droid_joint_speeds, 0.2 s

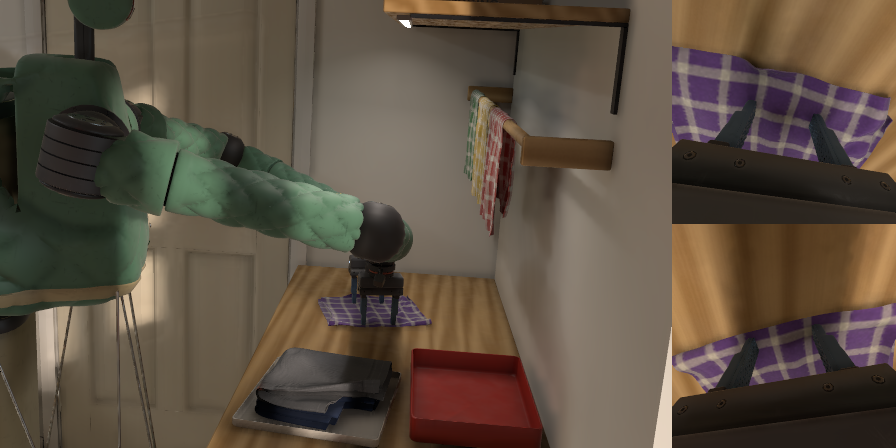R joints 77 2 -103 77 79 -74 -9, 747 234 814, 0 0 -100, -100 7 0, 66. L joints 67 58 -89 97 75 -73 -53, 756 398 814, 0 0 -100, 100 -7 0, 66. Torso joints 753. Base. Camera 251 -1641 1529, 19 95 -23, 98 -18 5

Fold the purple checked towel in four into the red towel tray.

[0.00, -0.01, 0.00, -0.02, 0.00, 0.00, -0.01, 0.40, 0.00, 0.00, 0.00, -0.01, 0.00, 0.00, -0.01, 0.40, -0.001, 0.000, 0.000, 0.00]
